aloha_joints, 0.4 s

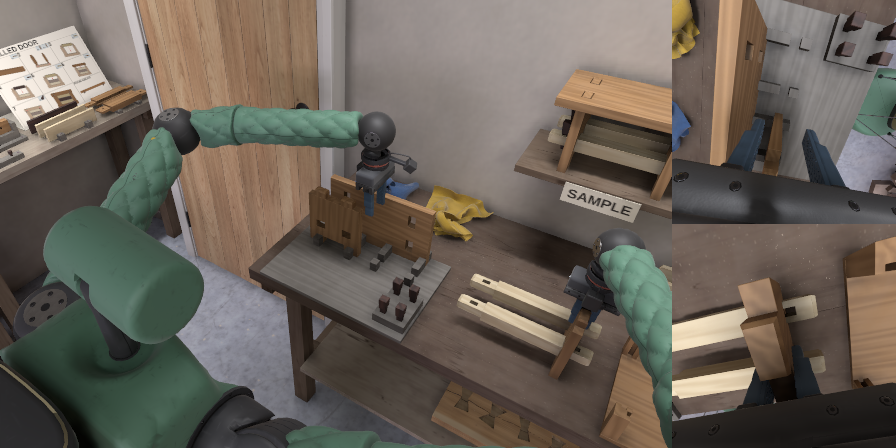R joints -46 114 42 97 108 -81 23, 743 -558 122, 0 5 -100, 0 -100 -5, 20. L joints 103 25 -88 97 102 -94 -17, 754 -33 209, 1 -3 -100, -100 0 -1, 46. Torso joints 500. Base. Camera -152 -512 989, 64 42 -64, 55 -84 0
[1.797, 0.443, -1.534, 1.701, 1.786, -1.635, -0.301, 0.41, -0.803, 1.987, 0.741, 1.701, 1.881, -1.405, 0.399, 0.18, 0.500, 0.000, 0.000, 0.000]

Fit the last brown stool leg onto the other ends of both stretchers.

[1.811, 0.592, -1.544, 1.761, 1.792, -1.678, -0.391, 0.41, -0.808, 1.984, 0.743, 1.697, 1.892, -1.403, 0.393, 0.00, 0.499, 0.000, 0.000, 0.000]
